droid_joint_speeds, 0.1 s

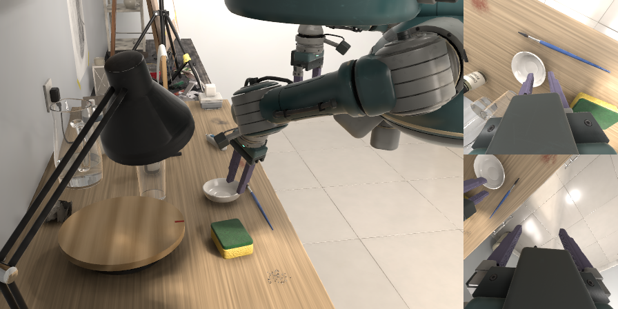R joints 83 46 -77 98 -94 98 -129, 361 -199 214, 0 0 -100, 0 -100 0, 80. L joints 69 6 -95 69 55 -63 -33, 431 -2 62, 34 -9 -94, -91 24 -35, 30. Torso joints 709. Camera -131 802 580, 53 -74 -41, -81 -58 0

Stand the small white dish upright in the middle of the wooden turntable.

[0.00, 0.00, 0.00, 0.00, 0.00, 0.00, 0.00, 0.00, -0.17, -0.24, -0.02, -0.60, 0.01, 0.27, -0.26, 0.63, 0.000]
